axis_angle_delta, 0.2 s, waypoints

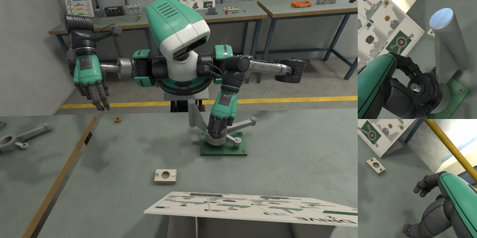R 537 -218 242, 0 0 -100, 97 26 0, 62, tips 15 8 124, 24 85 126, 6 86 125, -10 40 66, -21 39 59. L 530 142 96, 0 -2 -100, -92 39 -1, 52, tips 15 -10 124, 24 -77 125, 7 -78 126, -10 -43 56, -22 -42 51. Base. Camera 980 77 573, -72 -11 -69, -6 99 -9

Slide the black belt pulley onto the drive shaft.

right position: 0.0 0.0 0.0; gripper: 6.3; thumb: 0.0 0.0 0.0; index: 0.0 0.0 0.0; middle: 0.0 0.1 0.0; ring: 0.0 0.0 0.0; little: 0.0 0.0 -0.1
left position: -0.1 0.0 2.4; gripper: 5.6; thumb: 0.0 0.2 0.0; index: 0.0 -0.3 0.0; middle: 0.0 -0.1 0.0; ring: 0.0 0.0 0.0; little: 0.1 0.1 0.1
base: 0.0 0.0 0.0
